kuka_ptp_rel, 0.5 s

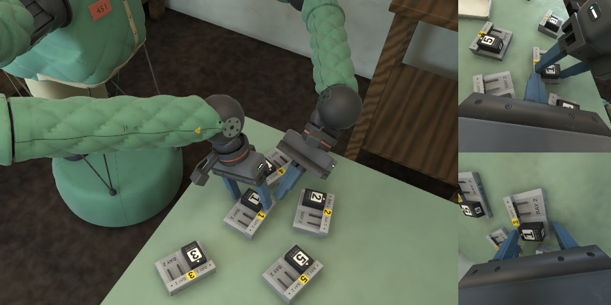R joints -46 124 40 120 83 -59 -21, 734 -348 30, 37 -5 -93, -92 13 -37, 70. L joints 84 8 -81 77 117 -59 132, 787 -322 50, -23 -73 -64, -95 31 0, 0. Torso joints 442. Camera 897 -807 795, -26 56 -78, 90 44 1

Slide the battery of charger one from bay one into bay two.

R: PTP_REL {A1 -0.05, A2 0.20, A3 -0.08, A4 0.01, A5 -0.31, A6 -0.02, A7 0.24}
R: GRIP(39.9)
L: PTP_REL {A1 -0.08, A2 -0.10, A3 -0.02, A4 -0.10, A5 -0.05, A6 0.03, A7 -0.03}
